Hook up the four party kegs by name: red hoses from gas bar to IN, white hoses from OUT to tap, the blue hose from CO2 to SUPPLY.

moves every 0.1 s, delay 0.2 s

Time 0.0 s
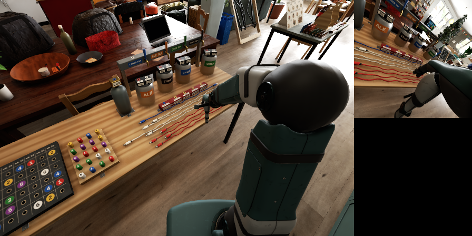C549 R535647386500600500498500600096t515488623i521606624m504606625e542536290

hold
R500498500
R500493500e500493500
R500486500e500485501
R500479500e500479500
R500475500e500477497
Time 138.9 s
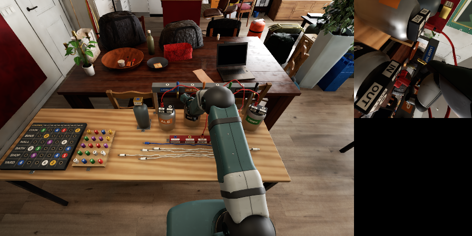C549 R522676448547538580414500551000t517536605i519553607m507544572e531584338

R501509499t504524484i505478483m500500497
R503514499m500500497
R504521499m500500497
R504526499m500500497
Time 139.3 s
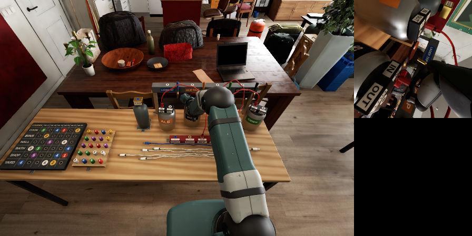C549 R522676448547537580414499551000t518537605i519553607m507544569e531585339

R503526498m500500497
R502521497498500499500m500500497
R501514497m500500497
R499508498m500501498
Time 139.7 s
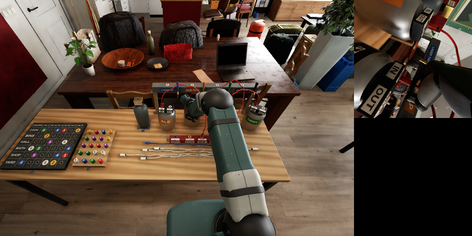C549 R523678450548536580414498552000t517538605i519554607m507544565e531587340

R498507498
R498508498
R498508498
hold
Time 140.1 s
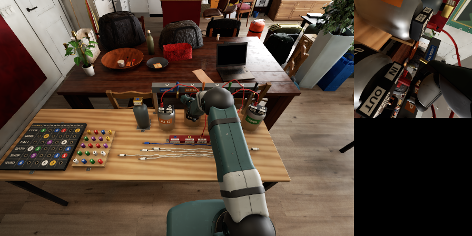C549 R523678449548538580414499552000t517537605i519553607m507545563e531586339

R499507498
R500502499t503518489i504484488m500500502
R501497500t502504498i501499497m500498507
R501497500t501494501i499510500m500499507
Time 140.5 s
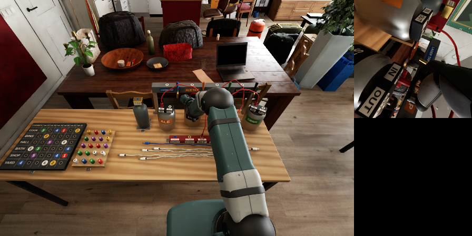C549 R522678449547538580414499551000t517537605i519553607m507545563e531585339

R502498500t500491502i498512500
Rt500491502i498511501m499500506
Rt499495500i499504500
Rt500500499
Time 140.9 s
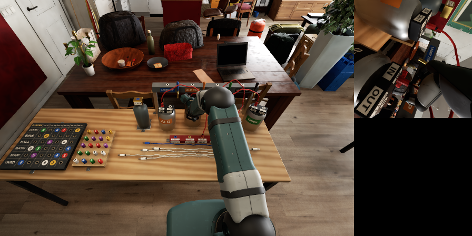C549 R523677448548538579414500552009t518529607i518565608m507543571e531585338

Ri500499500
hold
R501500500
hold
hold
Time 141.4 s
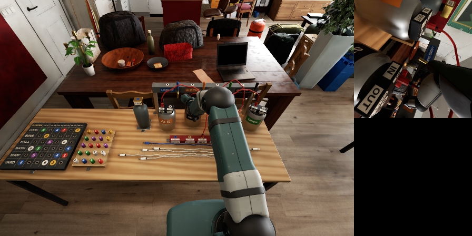C549 R523677448548537579414500552010t518529606i517565608m506543574e531585338

hold
R496498493t500497500i500502500
R493496485500499501500
R493493470498500504500
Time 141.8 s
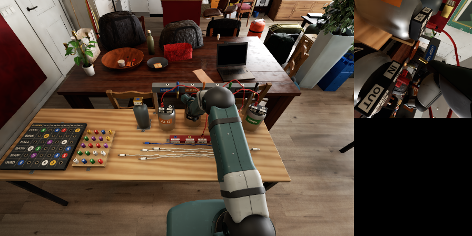C549 R523677448548537579414500552010t518529606i517565608m506543574e531584338

R495491458496501507500
R500492449494503510500
R505494445492505513500
R508494444491506514500
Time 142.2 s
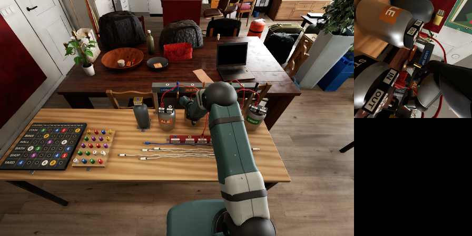C549 R520674434545544578415496552013t518527606i517567608m506543574e530572332

R509494443491507514500
R509495444491508515500
R510496444490508515500
R513499448491510514500
